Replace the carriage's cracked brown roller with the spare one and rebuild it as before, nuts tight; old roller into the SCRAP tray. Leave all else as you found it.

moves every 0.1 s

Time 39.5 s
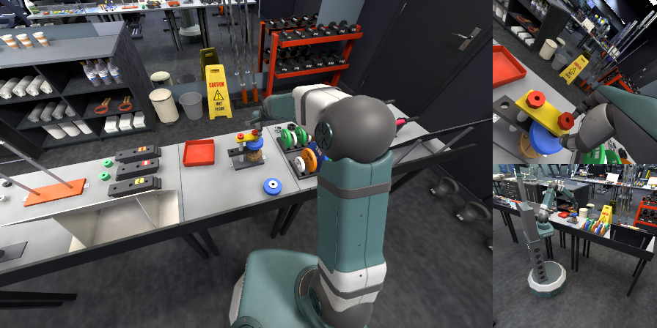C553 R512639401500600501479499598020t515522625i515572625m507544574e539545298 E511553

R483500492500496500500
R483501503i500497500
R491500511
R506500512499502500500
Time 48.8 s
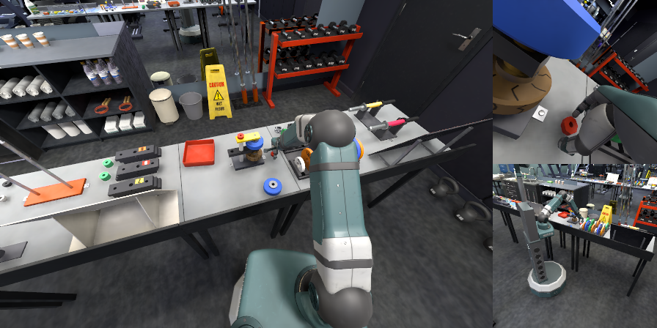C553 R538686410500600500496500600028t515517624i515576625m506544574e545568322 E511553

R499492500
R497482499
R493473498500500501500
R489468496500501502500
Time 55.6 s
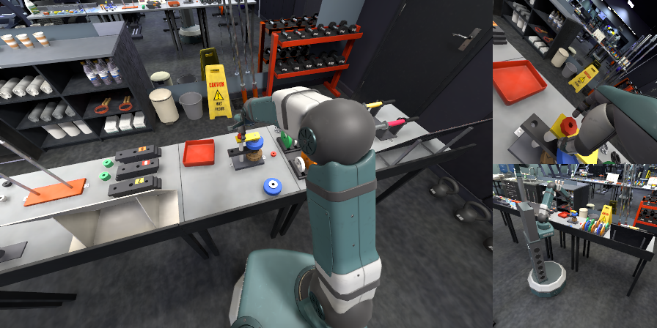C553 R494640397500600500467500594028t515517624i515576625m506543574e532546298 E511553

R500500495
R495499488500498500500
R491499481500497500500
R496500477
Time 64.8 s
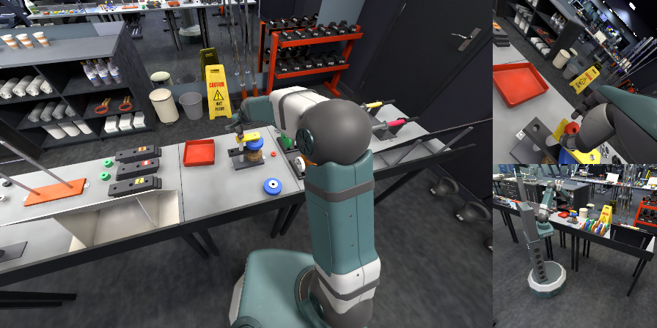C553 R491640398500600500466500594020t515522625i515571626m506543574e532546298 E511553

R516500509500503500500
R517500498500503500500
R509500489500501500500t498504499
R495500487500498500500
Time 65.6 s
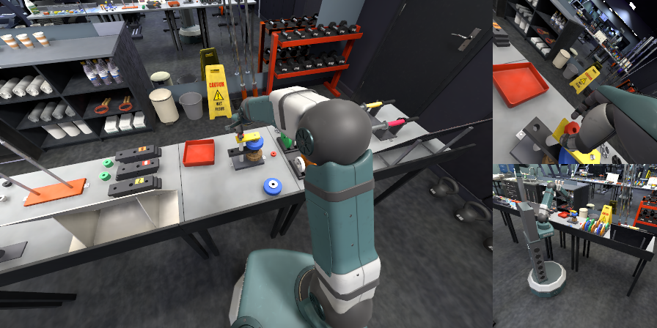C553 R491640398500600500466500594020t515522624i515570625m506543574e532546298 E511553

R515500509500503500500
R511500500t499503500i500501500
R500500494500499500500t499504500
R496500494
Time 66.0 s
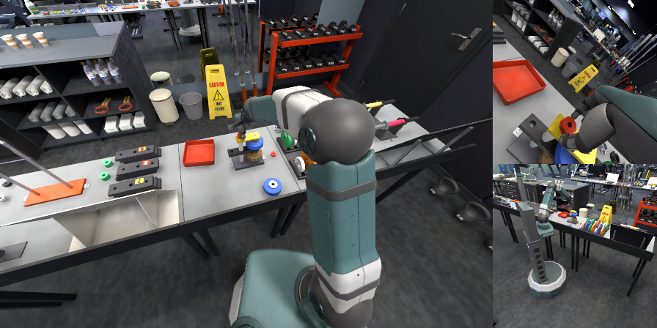C553 R494640398500600500467500594019t515523625i515571625m506543574e533546298 E511553

Rt500501500
hold
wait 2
Rt500499500
R502499500500501500500
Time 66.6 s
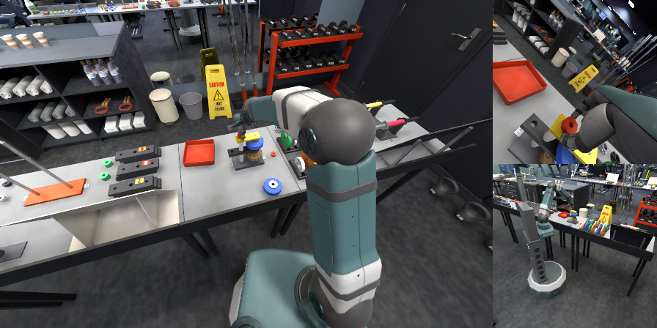C553 R494640397500600500467500594019t515523625i515571625m506543574e533546298 E511553

R506499502
R508499500500501500500
R508499496500501500500
R500499493500500500500
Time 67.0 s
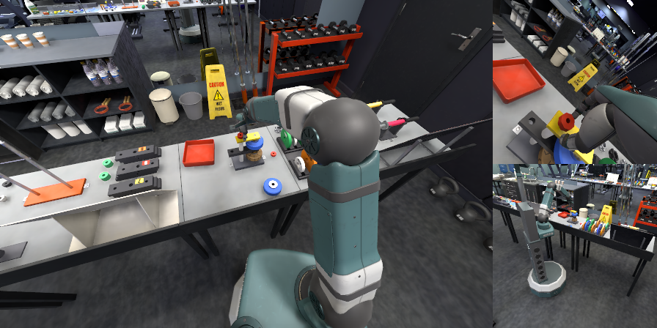C553 R496639397500600500468500595020t515522625i515571625m506543574e534545297 E511553

R488500492500497500500
R482501497
R485501506500498500500i500495500
R497500512500500500500
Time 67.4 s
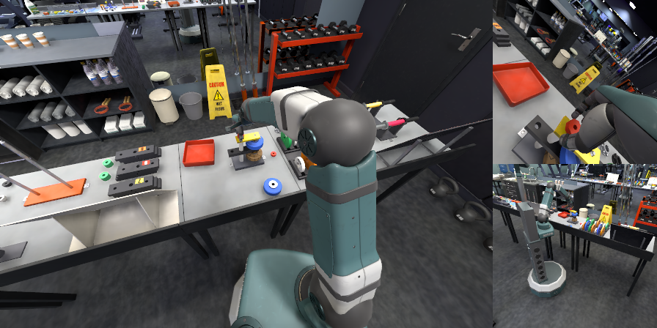C553 R491639397500600500465500594020t515522625i515572625m506543574e532546298 E511553

R512500512500503500500i500499500
R518499504
R514500493500502500500t498504499
R502500487500500500500
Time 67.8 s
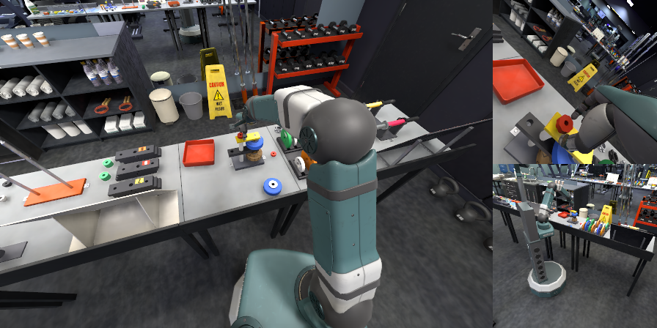C553 R496639398500600500469500595020t515522624i515571625m506543574e533545298 E511553

R488499488500497500500
R483500496
R486500506500498500500
R497500512500500500500i500496500
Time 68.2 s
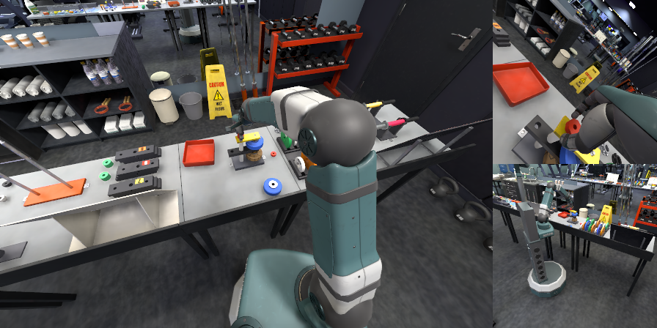C553 R491639397500600500466500594019t515523624i515572625m506543574e532546298 E511553

R511500512500502500500t500499500i500499500
R517500504500503500500t500501500
R514500493
R503500487500500500500t499503500
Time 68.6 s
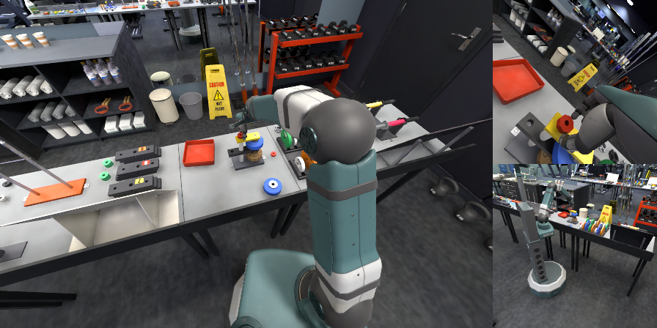C553 R496639398500600500468500595020t515522624i515571625m506543574e533545298 E511553

R489499488500497500500
R483500496500497500500
R485501506
R497500512500500500500i501496499
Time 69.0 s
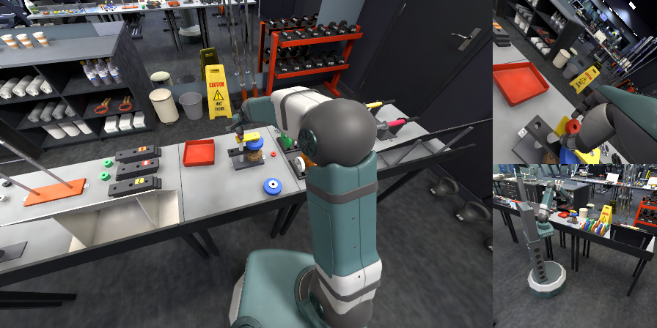C553 R491639397500600500466500594019t515523624i515572625m506543574e532546298 E511553

R512500512500502500500i500499500
R517499504500503500500
R514500493
R503500488500500500500
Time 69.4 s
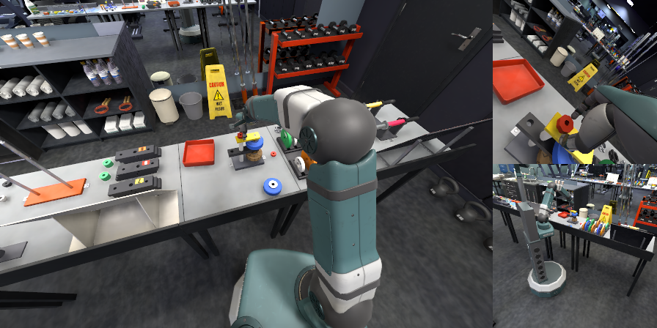C553 R496639398500600500468500595020t515522624i515571625m506543574e533545298 E511553

R488499488500497500500
R482500496500497500500
R486501506
R497500512i501496499
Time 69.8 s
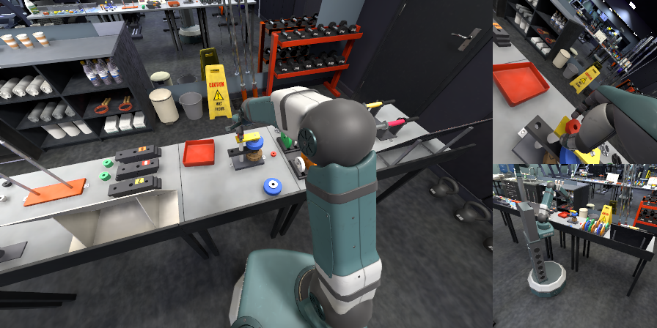C553 R491639397500600500466500594020t515523624i515572626m506543574e532546298 E511553

R512500512500503500500i500499500
R517499504
R514500493500502500500
R503500487500500500500
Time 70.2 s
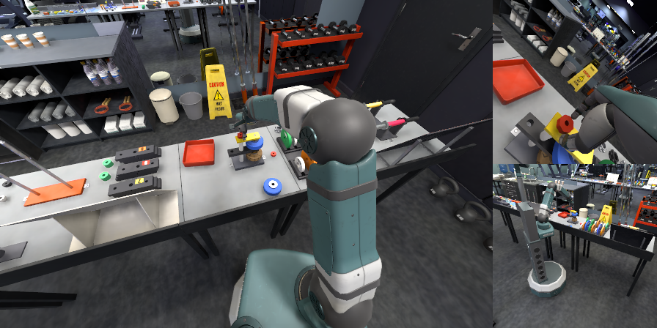C553 R496639398500600500469500595020t515522624i515571626m506543574e533545298 E511553

R489499488500497500500
R483500496
R486501507500498500500i501495499
R496500512500500500500
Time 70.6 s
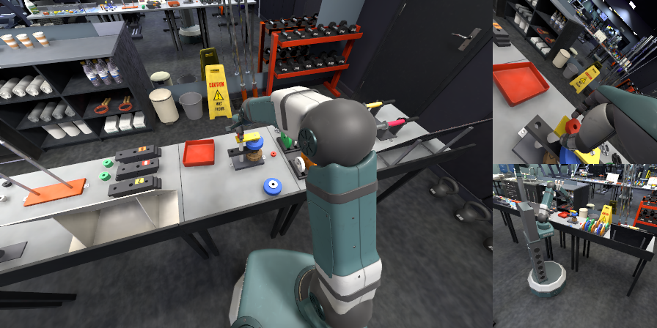C553 R492639397500600500466500594019t515523624i515572626m506543574e532546298 E511553

R511500512500502500500i500499500
R514499505500503500500t500501500
R505500496500501500500
R498500493500499500500t499504499
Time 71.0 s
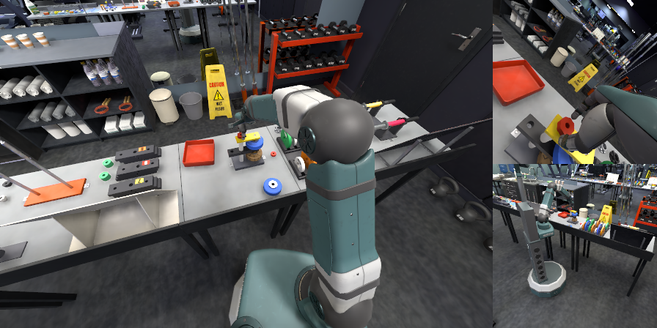C553 R494639398500600499468500595021t516521625i515571626m506543574e532546298 E511553

R497500495t499502500
hold
Rt500499500
hold
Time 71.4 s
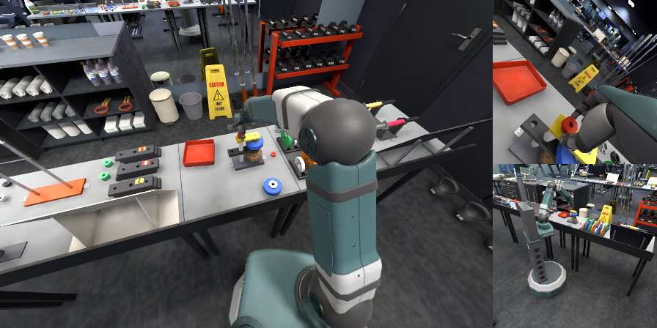C553 R494639397500600500467500594019t515523624i515571626m506543574e533546298 E511553

hold
Rt500505500i500494500
hold
Rt500505500i500494500
Rt500501500i500497500
Rt501504499i501494498
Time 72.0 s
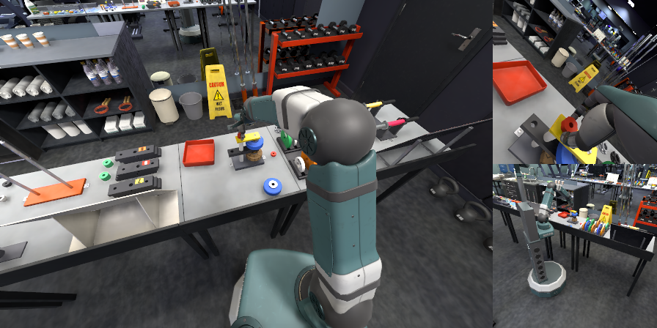C553 R494639397500600500467500594014t515527624i515567626m506543574e533546298 E511553

Rt501508498i502490497m500500497
Rt501510497i502488496
R500498499i501489497m500500497
R500495499m500500497
Rm500500497
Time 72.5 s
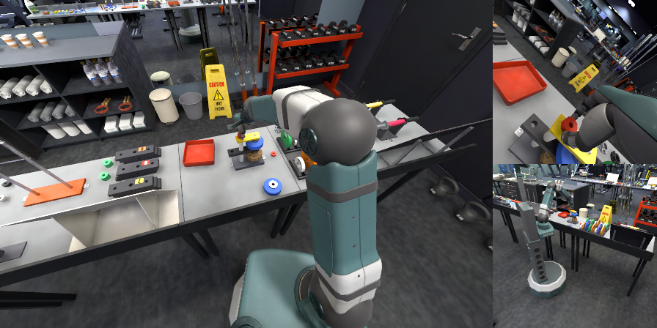C553 R494639397500600499467501594013t515527624i515566625m507544569e533545297 E511553

Rm500500497
hold
R500496500m500500497
Rt500507499i501491498m500500498
R500498500t500502500i500497500m500500501
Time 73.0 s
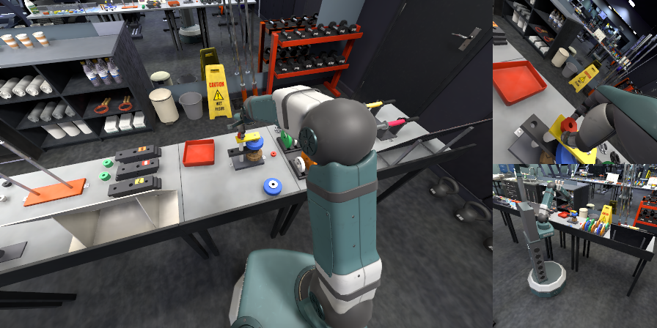C553 R494639397500600499467501594013t515527624i515566625m507544566e533545297 E511553

R501500499t500499500i500501500
R501501499t500498500i500504500
R501501500t500498500
R504501501500501500500
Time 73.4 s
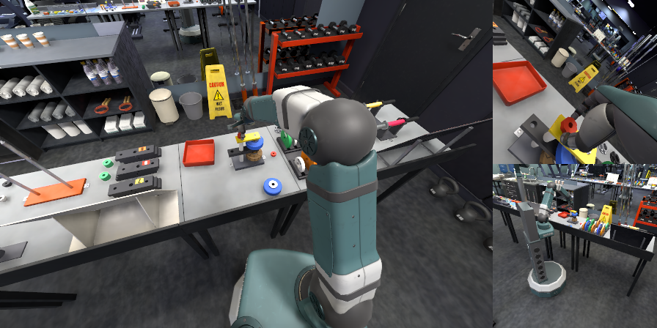C553 R494639397500600500467500594017t515525624i515570626m507544568e533545298 E511553

R508501502i500501500m500500502
R509500498500501500500t500499500m500500504
R505500494m500500505
R494499492500499500500m500499503
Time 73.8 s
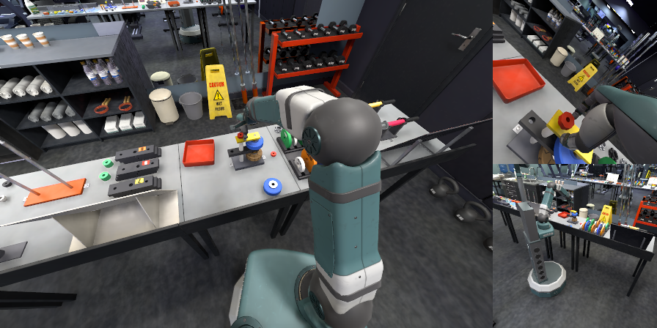C553 R496639397500600500468500595019t515524624i515571626m507543571e534545297 E511553

R483500493500497500500m500500502
R483500502500497500500
R490500510i501496499
R505500513500501500500
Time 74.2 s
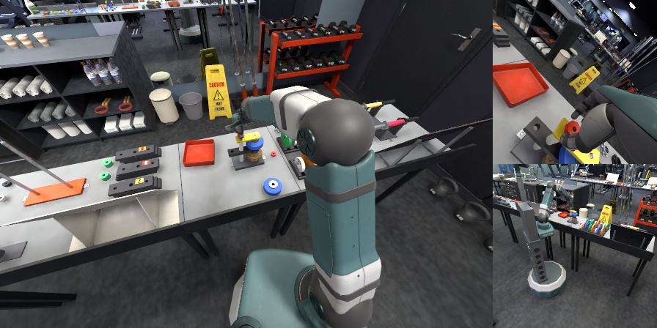C553 R491639397500600500466500594019t515523624i515571626m507543573e532546298 E511553

R516500509500503500500m499500501
R517500498500503500500
R509500489
R495499487500498500500
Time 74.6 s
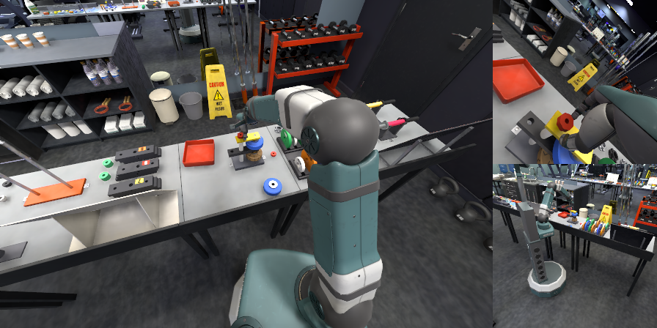C553 R496639397500600500469500595019t515523624i515570625m506543574e533545297 E511553

R484500491500497500500
R483501501500497500500
R489500510500499500500
R505500513500502500500
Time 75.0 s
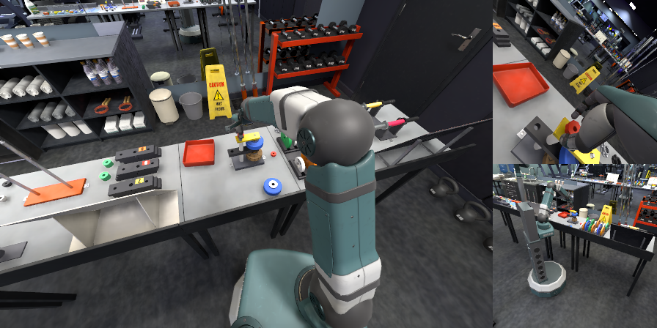C553 R491639397500600500465500594019t515523624i515571625m506543574e532546298 E511553

R517500509500503500500
R517500498500503500500
R509500489500501500500
R495499487500498500500
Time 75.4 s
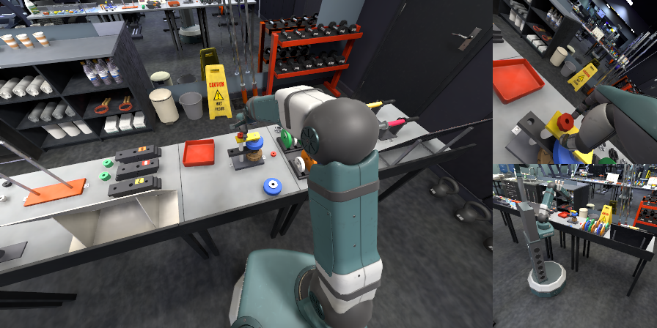C553 R496639397500600500469500595020t515523624i515571625m506543574e533545297 E511553

R484499491500496500500
R483500502500497500500
R490500510i501495500
R505500513500502500500
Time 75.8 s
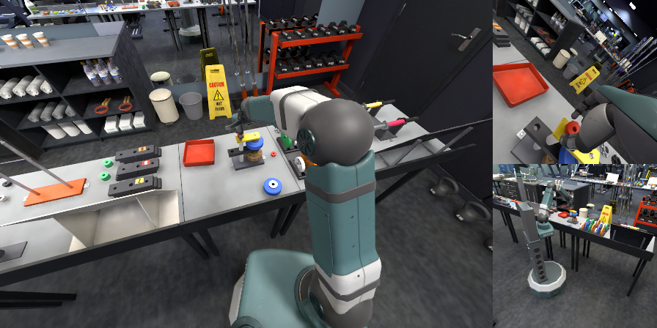C553 R491639397500600500465500594019t515523624i515571625m506543574e532546298 E511553

R515500509500503500500i500499500
R510500500
R500500493500500500500i500501500
R496500493500499500500t499503499
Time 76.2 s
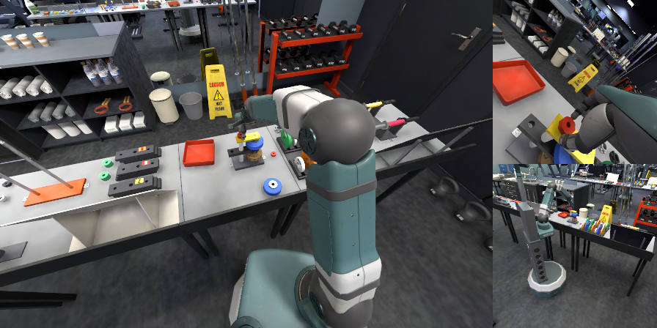C553 R494639398500600500468500595020t515522625i516571625m506543574e533546298 E511553

Rt500501500
R500500500
Rt500499500
Rt500505500i499495500
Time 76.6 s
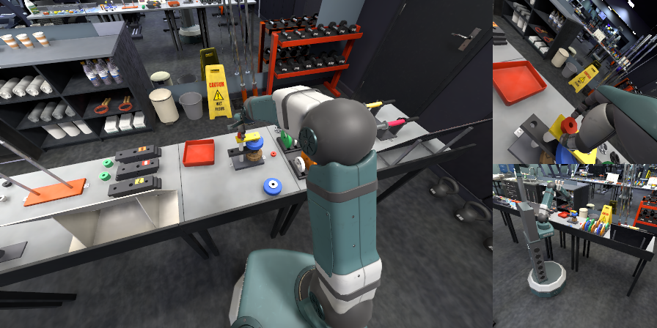C553 R494639397500600500467500594019t515523624i516571625m506543574e533545298 E511553

hold
R500501500i500495500
Rt501500500i500499500
Rt501504499i501495499
Rt501508498i501491498m500500497
Rt500511497i501489497
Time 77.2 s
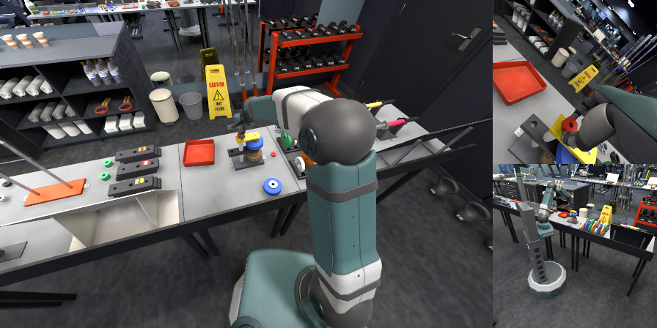C553 R494639397500600500467500594013t515527624i515567625m506543572e533546298 E511553

Rm501500497
Rm501500497
R501499500t501510498m500500497
R501496500m500500497
R500495500
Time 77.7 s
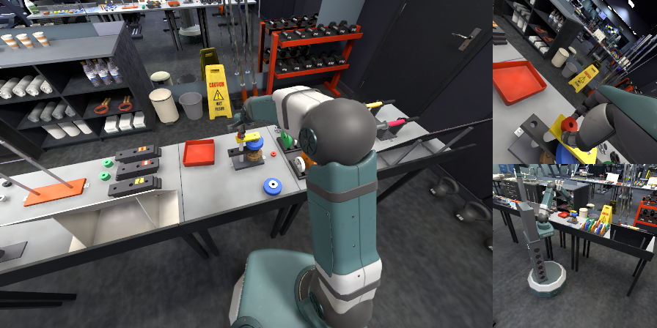C553 R494639397500600500467500594012t515527624i515566625m507543568e533545297 E511553

Ri502489497m500500497
hold
Rm500500497
hold
